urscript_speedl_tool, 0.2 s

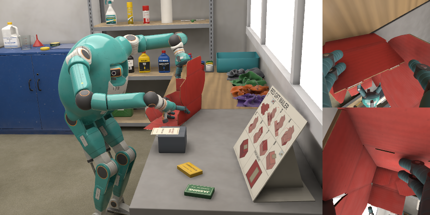R 67 624 1853, 58 53 62, -81 32 49, 73, tips 0 -45 146, 12 45 146, -12 45 147. L 132 501 2090, 29 83 -48, 77 -50 -39, 109, tips 0 64 145, 12 -63 147, -12 -60 146. Base. Camera 1463, -1 30 95, 100 4 0

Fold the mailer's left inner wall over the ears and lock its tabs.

speedl(in_tool([-0.004, -0.001, -0.003, 0.06, -0.03, -0.07]), a=5) # right
rq_move(95) # right
set_thumb([0.000, 0.000, 0.000]) # right
set_index([0.000, 0.000, 0.000]) # right
set_middle([0.000, 0.000, 0.000]) # right
speedl(in_tool([0.025, -0.075, 0.109, 0.13, 0.19, -0.06]), a=5) # left
rq_move(35) # left
set_thumb([0.000, 0.000, 0.000]) # left
set_index([0.000, 0.000, 0.000]) # left
set_middle([0.000, -0.001, 0.005]) # left
set_base([0.000, 0.000, 0.00])
